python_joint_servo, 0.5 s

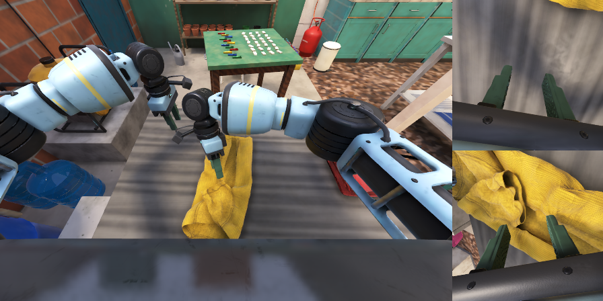R joints 110 -1 -93 71 104 -102 -37, 428 30 76, -42 -18 -89, 83 32 -46, 50. L joints 111 32 -81 78 88 -90 -48, 598 184 122, -1 -10 -100, -100 7 0, 42. Torso joints 390. Base. Head 0 54. Camera 193 0 503, 59 0 -81, 0 -100 0
right.servo_j([1.921, -0.018, -1.622, 1.240, 1.817, -1.784, -0.653])
right.gripper.move(0.050)
left.servo_j([1.945, 0.556, -1.415, 1.362, 1.529, -1.578, -0.843])
left.gripper.move(0.042)
torso.move(0.390)
base.move(0.000, 0.000, 0.000)
head.move(0.001, 0.944)

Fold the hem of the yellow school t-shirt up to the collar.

right.servo_j([2.005, 0.213, -1.604, 1.442, 1.733, -1.664, -0.533])
right.gripper.move(0.045)
left.servo_j([1.943, 0.472, -1.415, 1.299, 1.522, -1.570, -0.840])
head.move(0.001, 0.941)
